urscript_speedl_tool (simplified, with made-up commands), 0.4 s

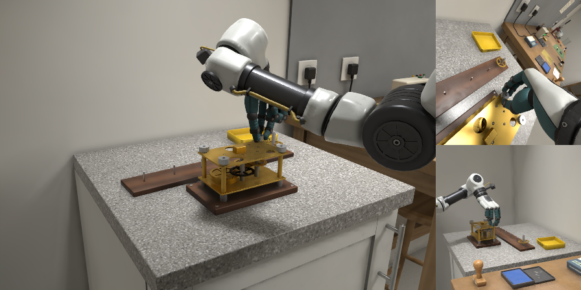R 92 251 805, 0 100 -1, 57 1 82, 12, tips 14 32 124, 25 60 126, 6 58 125, -10 40 62, -21 40 56. Base. Camera 1227, 0 32 95, 100 0 0

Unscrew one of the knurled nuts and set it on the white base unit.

speedl(in_tool([-0.003, 0.002, 0.000, -0.01, 0.00, -2.07]), a=5)
rq_move(255)
set_thumb([0.000, 0.000, 0.000])
set_index([-0.001, -0.003, -0.002])
set_middle([0.000, -0.003, 0.000])
set_ring([0.000, 0.000, -0.004])
set_little([-0.002, 0.002, -0.007])
set_base([0.000, 0.000, 0.000])
